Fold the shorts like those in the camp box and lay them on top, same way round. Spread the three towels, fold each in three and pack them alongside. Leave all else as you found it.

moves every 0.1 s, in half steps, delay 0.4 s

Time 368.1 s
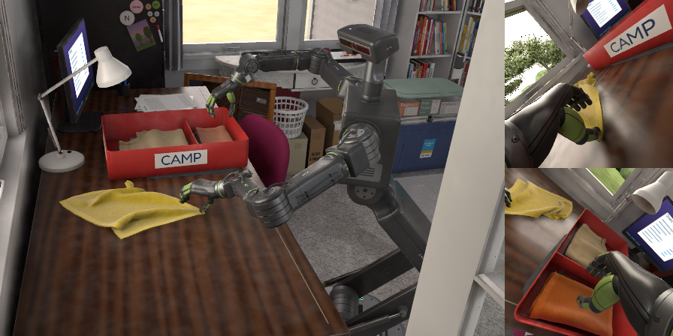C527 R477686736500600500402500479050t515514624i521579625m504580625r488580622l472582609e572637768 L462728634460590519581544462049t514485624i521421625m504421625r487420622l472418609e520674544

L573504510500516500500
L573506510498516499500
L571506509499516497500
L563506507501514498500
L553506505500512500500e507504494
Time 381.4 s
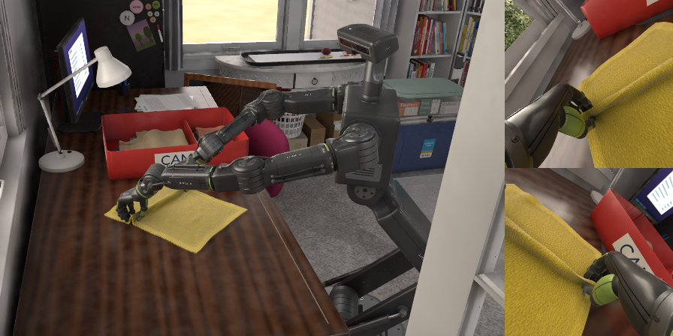C527 R447732668498600502413497550009t516539621i521561624m504564624r488563622l472564609e524662704 L414732615498600502583503445007t516461621i521440624m504437624r487439622l472437609e505668578

Rt500505499i500495499m500497500r500498500l500499500 Lm500502500r500502500
Rl500499500 Lt501494498i500506499m500502500r500502500l500502500
Ri499494499 Lm500503500
Rt500506498m500497500r500498500l500498500
Ri500493499 Lt501493498i500506498r500502500l500501500
R504498500t501507498i500493498m500496499 L507496499i500507498m500502499l500502500
R506488501r500499500l500499500 L508486497t500492497
R509472500i499493498m501496499r500499500l500498500 L508472497i499507498m500503499r500501500
R510456498t501508497 L509456495
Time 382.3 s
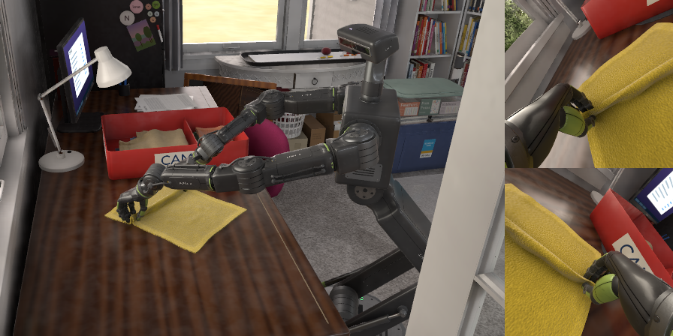C527 R447732668498600502413497550005t516541622i521560625m504561625r488558622l472560609e524662704 L414732615498600502583503445004t516461622i521442625m504441624r487444622l472442609e505668578

R512444497r500499500 L513442495
R515438496i500492498m500496499r500499500 L515434492t501491498l500501500
R518430495501500503500e499458511 L518428491502502501500i500507498r500501500e504462462
R519424491r500499500e500452509 L519424491e506458463
R519418491502500501500t501509497l500499500 L519418491501500503500t501491497i500509498m500503500l500501500
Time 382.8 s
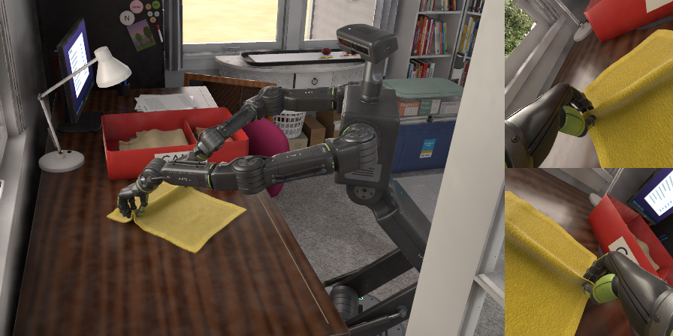C527 R448725667498600501413498550004t516541622i520560625m504560625r488556622l472558609e524659706 L415725614498600501583502445003t516461622i521442625m504443624r487445622l472443609e505666573

R519418491502500501500m500496498r500499500 L519416491501500503500t500490496i499509497m500504499r500501500
R516420494501500503500 L516416494i499510497r500502500l500501500
R512424499501500503500t501510497i499492497 L511420496502500501500l500502500
R504426502e505460498 L506426501501500503500
R499428502501500503500 L502430501501500503500
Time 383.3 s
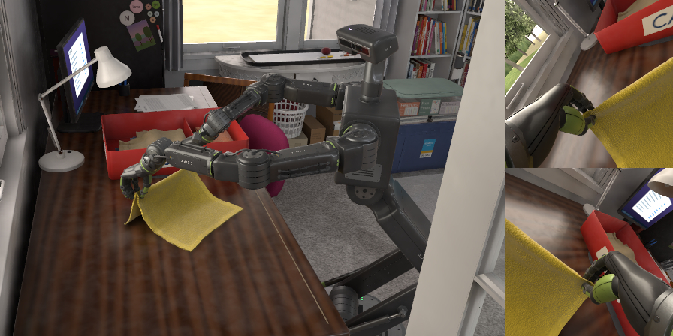C527 R452706664497600502413496550004t516540622i521559625m504559625r488555622l472557609e524647710 L419706611496600502583504444003t516460623i521442626m504443625r487446622l472445609e507655562

R498430504i500491497r500499500 L498430504501500503500t501489496
R497432505501500503500l501499500 L495430506501500503500m501504499e496468518
R492434507503500503500 L492432507501500503500e494470523
R489436510 L490434511501500503500e493472530
R486436511501500503500 L488436512501500503500e492472536
